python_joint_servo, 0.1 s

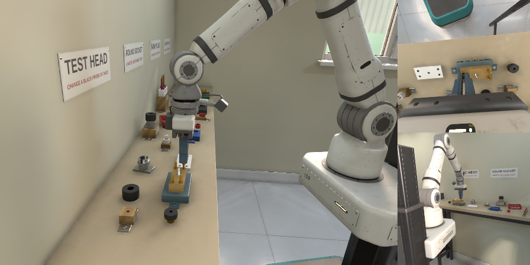R joints 0 26 106 0 48 14, 571 0 78, -1 0 -100, 23 97 -1, 5. Torso joints 409. Base. Camera 668 615 378, -20 -92 -35, -98 19 5
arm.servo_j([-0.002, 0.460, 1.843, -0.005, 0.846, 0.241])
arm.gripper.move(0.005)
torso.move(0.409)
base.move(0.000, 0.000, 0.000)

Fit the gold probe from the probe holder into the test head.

arm.servo_j([-0.002, 0.469, 1.846, -0.005, 0.835, 0.242])
arm.gripper.move(0.000)
